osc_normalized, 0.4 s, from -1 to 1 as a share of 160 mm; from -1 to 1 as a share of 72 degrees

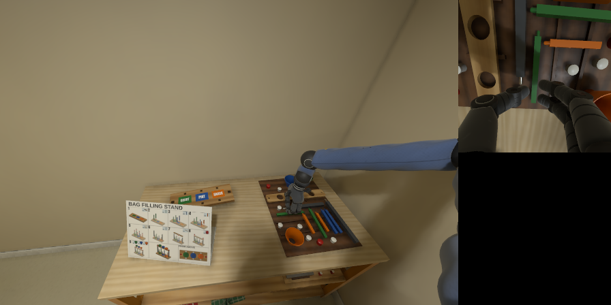R 637 -427 80, -1 5 -100, -100 0 1, 15, tips 0 -21 175, 15 16 177, -15 16 177. Base. Head -6 36. Camera 144 -19 889, 80 -8 -60, -11 -99 0

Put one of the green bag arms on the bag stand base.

[-0.004, 0.000, -0.072, 0.000, 0.000, 0.000, 0.77, 0.000, -0.028, 0.013, 0.000, 0.043, 0.011, 0.000, 0.043, 0.011, 0.000, 0.000, 0.000, 0.000, 0.000]
